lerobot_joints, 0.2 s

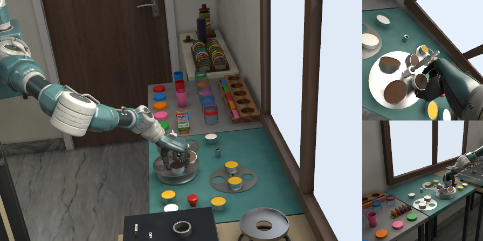R joints 66 68 -101 107 27 -51 82, 508 -306 871, -1 -3 -100, 98 -22 0, 28, tips 15 17 124, 15 75 125, 6 45 63, -10 42 56, -22 41 51. Torso joints 784. Base. Camera 125 -1631 1745, 26 85 -46, 94 -34 -9
{"j1.pos": 66.4, "j2.pos": 68.0, "j3.pos": -100.6, "j4.pos": 107.4, "j5.pos": 27.3, "j6.pos": -50.8, "j7.pos": 81.6, "grip.pos": 29, "thumb_x.pos": 14.6, "thumb_y.pos": 16.9, "thumb_z.pos": 124.1, "index_x.pos": 14.9, "index_y.pos": 75.0, "index_z.pos": 125.4, "middle_x.pos": 6.4, "middle_y.pos": 44.8, "middle_z.pos": 62.5, "ring_x.pos": -10.4, "ring_y.pos": 42.0, "ring_z.pos": 56.0, "little_x.pos": -21.9, "little_y.pos": 41.3, "little_z.pos": 51.2, "t1.pos": 784.5, "forward.pos": 0.0, "left.pos": 0.0, "turn_left.pos": 0.0}

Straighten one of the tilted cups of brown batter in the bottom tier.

{"j1.pos": 65.7, "j2.pos": 67.9, "j3.pos": -100.6, "j4.pos": 107.3, "j5.pos": 26.5, "j6.pos": -50.7, "j7.pos": 82.3, "grip.pos": 13, "thumb_x.pos": 15.4, "thumb_y.pos": 26.6, "thumb_z.pos": 122.6, "index_x.pos": 16.1, "index_y.pos": 65.5, "index_z.pos": 124.0, "middle_x.pos": 6.4, "middle_y.pos": 44.8, "middle_z.pos": 62.4, "ring_x.pos": -10.1, "ring_y.pos": 41.9, "ring_z.pos": 56.0, "little_x.pos": -21.2, "little_y.pos": 40.5, "little_z.pos": 51.4, "t1.pos": 784.5, "forward.pos": -0.1, "left.pos": 0.1, "turn_left.pos": 0.0}
